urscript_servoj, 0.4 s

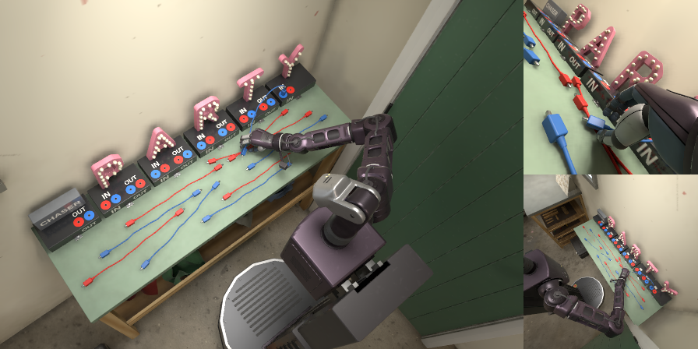R joints 53 57 -96 100 -46 -16 116, 504 -146 880, 37 28 -88, 74 49 47, 21, tips 12 22 105, 20 56 105, 5 56 105, -8 34 55, -18 33 50. Torso joints 744. Base. Camera -17 398 2285, 26 -34 -90, -62 -78 11
servoj([0.9314, 1.0034, -1.6716, 1.7501, -0.7992, -0.2822, 2.0218])
rq_move(188)
set_thumb([0.012, 0.022, 0.105])
set_index([0.020, 0.056, 0.105])
set_middle([0.005, 0.056, 0.105])
set_ring([-0.008, 0.034, 0.055])
set_little([-0.018, 0.033, 0.050])
set_torso([0.744])
set_base([0.000, 0.000, 0.0000])

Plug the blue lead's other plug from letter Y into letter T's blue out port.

servoj([0.8949, 0.9800, -1.6391, 1.7146, -0.8339, -0.2733, 2.0391])
set_index([0.019, 0.056, 0.106])
set_middle([0.005, 0.057, 0.105])
set_base([0.000, 0.000, 0.0001])
